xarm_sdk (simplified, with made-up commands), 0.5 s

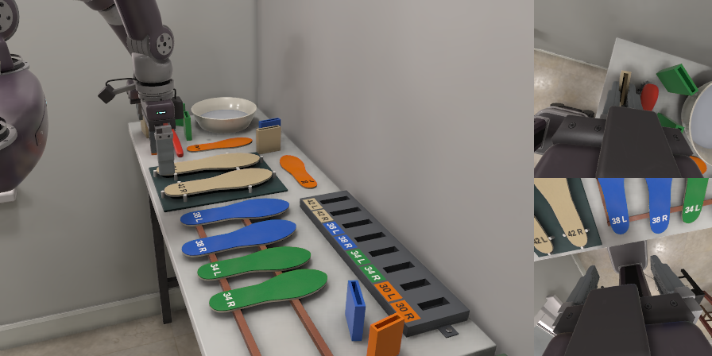R 346 4 166, 0 0 -100, 0 -100 0, 94. L 374 537 67, -6 50 -86, 99 10 -1, 15. Base. Camera 229 -943 598, 30 84 -46, 94 -33 0
right.set_servo_cartesian([346.0, 3.7, 165.8, 179.9, 0.1, 0.0])
right.set_gripper_position(850)
left.set_servo_cartesian([373.9, 536.9, 66.7, -179.6, -30.3, 95.6])
left.set_gripper_position(137)
base.move(0.0, 0.0, 0.0)

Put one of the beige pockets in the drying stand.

left.set_servo_cartesian([357.9, 537.2, 112.9, -179.8, -30.3, 95.7])
left.set_gripper_position(102)
